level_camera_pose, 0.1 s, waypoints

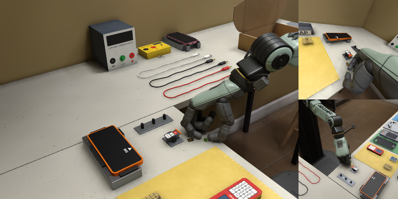R 114 463 546, -10 95 -29, -93 1 37, 3, tips 23 41 128, 24 72 131, 8 52 90, -14 48 80. Camera 461, -3 52 85, 100 6 0
R528616387490595471407501537003t500500500i500500500m500500500r500500500

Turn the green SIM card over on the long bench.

R529616387490595471407501536000t499505500i501491500m500500499r500500499
